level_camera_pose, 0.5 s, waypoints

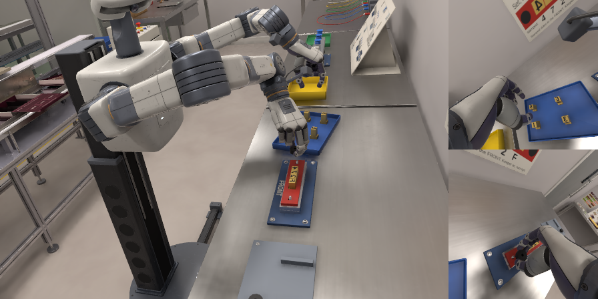R 118 527 859, 0 100 0, 33 0 -94, 18, tips 15 28 124, 24 60 126, 6 63 125, -10 43 56, -22 42 51. L 208 451 1103, 0 100 0, -96 0 28, 22, tips 15 -21 124, 15 -73 125, 6 -43 74, -10 -40 66, -21 -39 60. Base. Camera 612, -7 51 86, 99 14 0
R530632465500600500533500406018t500500500i500500500m500500500r500500500l500500500 L552613526500600500404500528022t500500500i500500500m500500500r500500500l500500500 B500500500

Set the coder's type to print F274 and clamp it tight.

R530635465502600498533498406004t501514496i498493498m500492498 Lt500501500l499500499
